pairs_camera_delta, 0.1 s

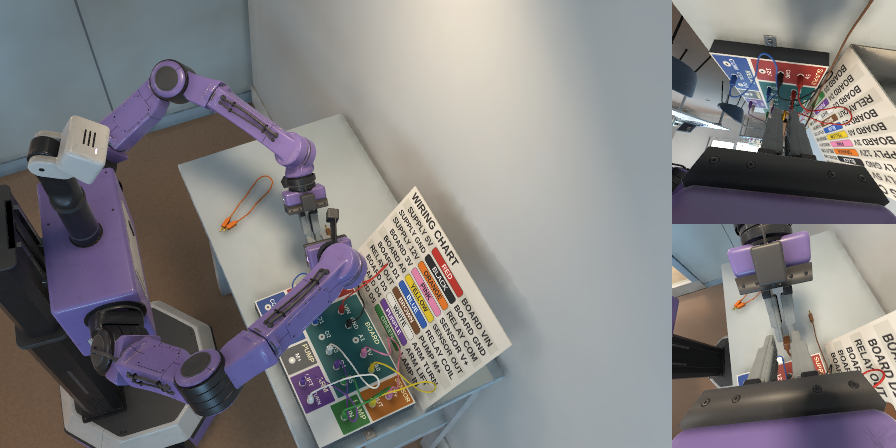R -42 41 1445, -27 -20 94, 95 -24 22, 22. L -55 35 1501, 18 95 25, 94 -24 22, 10. Base. Camera 1454, 6 -53 -84

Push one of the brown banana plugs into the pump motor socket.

R: position x=-1 y=+11 z=+24 | L: position x=+0 y=+0 z=+0 grip=-10 | base forward=+0 left=+0 turn_left=+0.0
